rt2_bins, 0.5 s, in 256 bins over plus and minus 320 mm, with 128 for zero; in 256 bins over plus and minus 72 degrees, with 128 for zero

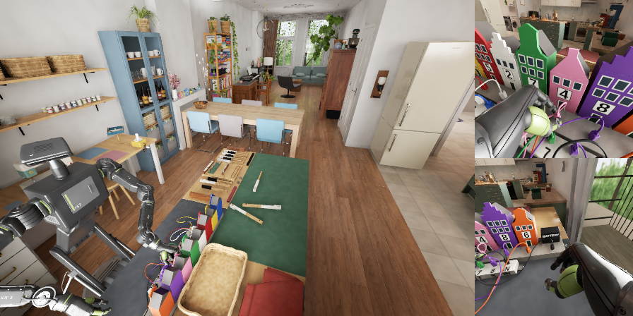R 519 -330 114, 28 54 -79, 90 -44 1, 10, tips 15 29 124, 15 64 125, 6 43 74, -10 40 66, -22 39 59. L 666 -74 64, 41 -49 -77, -77 -64 -1, 1, tips 15 -36 124, 16 -59 126, 7 -45 63, -10 -43 55, -21 -42 51. Base. Camera 1188 -545 1077, -27 82 -51, 95 30 -2

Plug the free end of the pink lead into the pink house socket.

0 128 128 128 128 128 128 229 128 128 128 128 128 128 128 128 128 128 128 128 128 128 128 128 128 124 128 128 128 255 129 123 125 129 133 125 128 128 128 128 128 128 128 128 128 128 128 128
